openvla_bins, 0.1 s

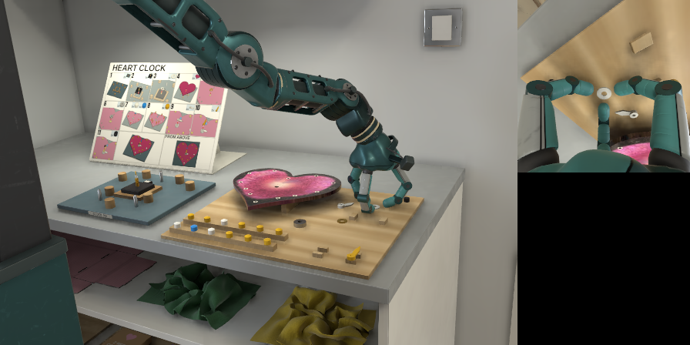R 238 74 1144, 7 95 32, -100 7 1, 34, tips 0 -25 136, 22 13 136, -21 12 136. Base. Camera 1314, -7 -95 -32

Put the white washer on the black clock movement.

128 128 128 128 128 128 49 128 132 128 125 127 128 132 126 128 128 128 128
